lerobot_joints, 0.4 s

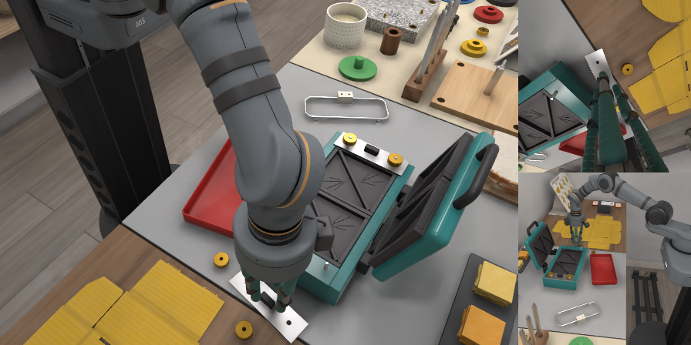R joints 30 -5 64 66 -15 58 -50, 628 -281 54, 1 0 -100, 16 -99 0, 33. Torso joints 803. Base. Camera 748 -508 647, -35 54 -77, 84 55 1
{"j1.pos": 29.9, "j2.pos": -4.6, "j3.pos": 64.3, "j4.pos": 65.9, "j5.pos": -15.0, "j6.pos": 57.7, "j7.pos": -50.2, "grip.pos": 26, "t1.pos": 803.1, "forward.pos": 0.0, "left.pos": 0.0, "turn_left.pos": 0.0}

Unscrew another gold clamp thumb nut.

{"j1.pos": 23.2, "j2.pos": 0.7, "j3.pos": 55.3, "j4.pos": 69.2, "j5.pos": -17.1, "j6.pos": 65.0, "j7.pos": -11.2, "grip.pos": 26, "t1.pos": 803.0, "forward.pos": 0.0, "left.pos": 0.0, "turn_left.pos": 0.0}
